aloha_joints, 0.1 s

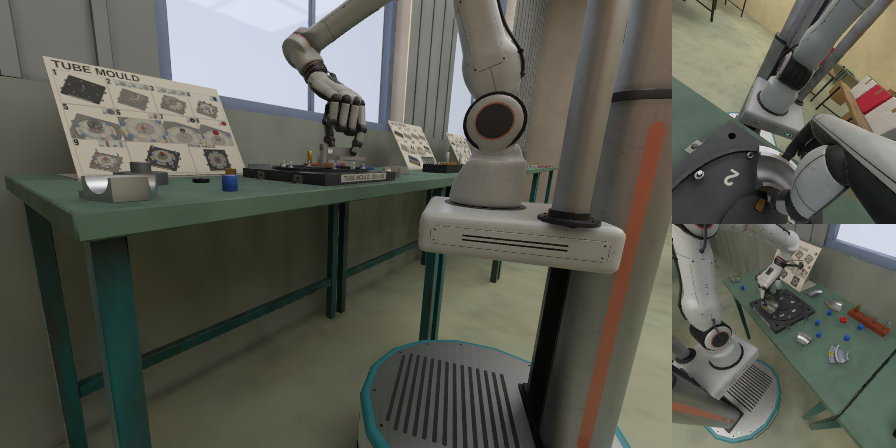R joints 5 10 105 -36 126 150, 414 -22 907, -1 -1 -100, -94 34 0, 30, tips 20 31 176, 21 101 178, 9 64 89, -14 61 79, -31 60 72. Torso joints 378. Base. Camera 135 793 888, 33 -92 -21, -94 -34 3
[0.091, 0.181, 1.834, -0.624, 2.190, 2.615, 0.22, 0.020, 0.031, 0.176, 0.021, 0.101, 0.178, 0.009, 0.064, 0.089, -0.014, 0.061, 0.079, -0.031, 0.060, 0.072, 0.378, 0.000, 0.000, 0.000]

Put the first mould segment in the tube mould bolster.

[0.091, 0.195, 1.843, -0.604, 2.158, 2.631, 0.11, 0.023, 0.066, 0.166, 0.026, 0.066, 0.167, 0.009, 0.064, 0.089, -0.015, 0.061, 0.080, -0.030, 0.059, 0.072, 0.378, 0.000, 0.000, 0.000]
